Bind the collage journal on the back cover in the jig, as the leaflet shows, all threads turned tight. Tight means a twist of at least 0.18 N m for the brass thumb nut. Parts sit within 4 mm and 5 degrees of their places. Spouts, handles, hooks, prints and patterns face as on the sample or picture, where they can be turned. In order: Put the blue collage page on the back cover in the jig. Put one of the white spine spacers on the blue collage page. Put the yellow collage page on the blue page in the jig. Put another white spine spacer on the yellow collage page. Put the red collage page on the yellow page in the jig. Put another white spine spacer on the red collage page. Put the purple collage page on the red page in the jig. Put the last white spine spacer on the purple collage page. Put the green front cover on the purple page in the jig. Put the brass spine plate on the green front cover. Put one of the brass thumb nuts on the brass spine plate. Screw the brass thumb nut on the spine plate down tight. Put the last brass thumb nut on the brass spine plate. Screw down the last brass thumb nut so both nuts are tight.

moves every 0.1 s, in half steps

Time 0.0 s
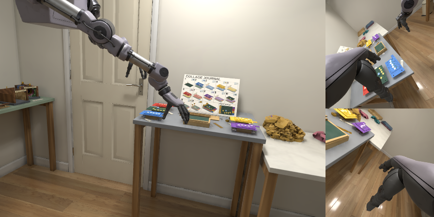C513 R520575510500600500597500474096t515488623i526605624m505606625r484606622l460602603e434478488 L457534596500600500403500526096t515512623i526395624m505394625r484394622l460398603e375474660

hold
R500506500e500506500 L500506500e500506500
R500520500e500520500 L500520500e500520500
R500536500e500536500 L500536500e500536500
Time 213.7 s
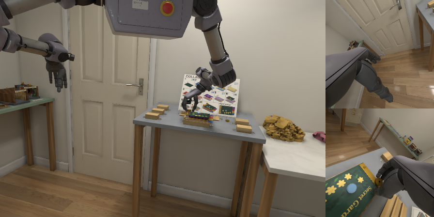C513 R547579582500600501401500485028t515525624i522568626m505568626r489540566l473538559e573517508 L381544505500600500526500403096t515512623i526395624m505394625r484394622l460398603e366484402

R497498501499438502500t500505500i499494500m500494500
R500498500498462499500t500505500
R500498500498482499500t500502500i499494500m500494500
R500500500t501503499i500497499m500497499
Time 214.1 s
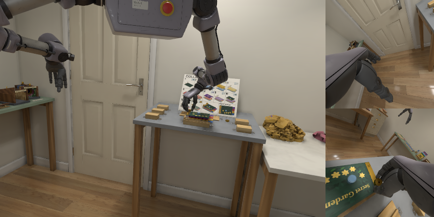C513 R547579582500600500408500462020t515528625i522564626m505563626r489540566l473538559e566517516 L380544505500600500526500403096t515512623i526395624m505394625r484394622l460398603e366484402

Rt501510497i500494498m500495497r500500498l500500499
R502500501500500500500t501517495i499492497m500493496r500500497l500500497
R500500500500508500500t501517495i499491497m500492496
R500500500500524500500t502517495i499490497r500500497
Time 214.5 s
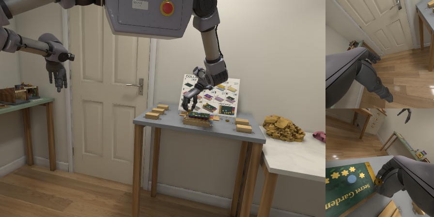C513 R547579583500600500406500466018t514530624i522563625m505562625r489540563l473538556e566517516 L381544505500600500526500403096t515512623i526395624m505394625r484394622l460398603e366484402

R500500500500546500500m500492497r500500497l500500498
R500500500500568500500l500500498
R500500500502588501500r500500497l500500498
R502500501502604501500l500501498
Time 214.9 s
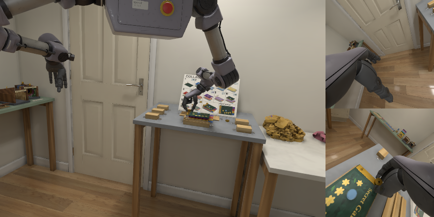C513 R547579583500600500402500518018t514530624i522563626m505562625r489540559l473538554e575517505 L381544505500600500526500403096t515512623i526395624m505394625r484394622l460398603e366484402

R502500501502612501500
R500500500501612498500r500501498l500501498
R500500500503616499500
R501500503503614499500
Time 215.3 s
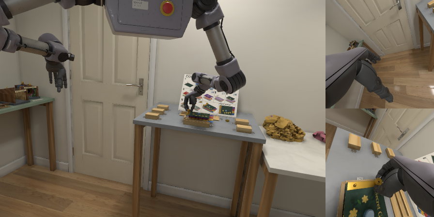C513 R547579583500600499445501583018t515530624i522563626m505562625r488541557l472539552e577520487 L381544505500600500526500403096t515512623i526395624m505394625r484394622l460398603e366484402

R501500503503616499500r500501499l500501499
R501500503501614498500
R502498501501614498500
R502500504499616497500r500501499
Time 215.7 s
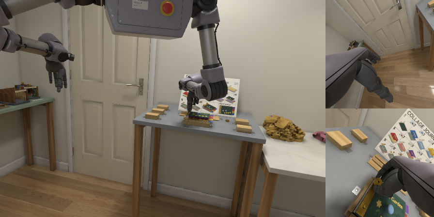C513 R547579583499600500523501597018t515530624i522563626m505562625r488542557l472540551e556529478 L380544505500600500526500403096t515512623i526395624m505394625r484394622l460398603e366484402

R502500504499614497500
R503498502499614497500
R503498502499614497500
R503500502499614497500
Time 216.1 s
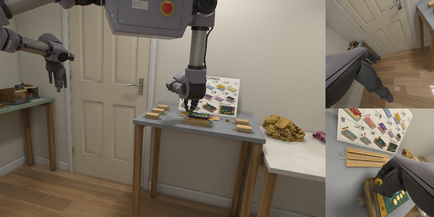C513 R547579583499600500587501549018t515529624i522562625m505561625r488543556l472540551e536532487 L380544505500600500526500403096t515512623i526395624m505394625r484394622l460398603e366484402

R504498501499606497500
R504498501498598499500
R504498501498582499500t501509498i500496499m500497499
R504498501498562499500t501500500i500499500m500499500
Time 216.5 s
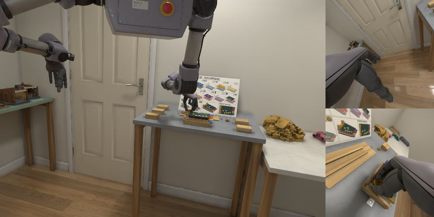C513 R547579583500600501599500487019t514528624i522562625m505561625r488543556l472540551e528529503 L380544505500600500526500403096t515512623i526395624m505394625r484394622l460398603e366484402

Rt500499500i500501500m500501500
R504500501497492501500
R502500501497458501500t501501500i500502500m500501500
R500502500498432499500t501500500i500502500m500502500
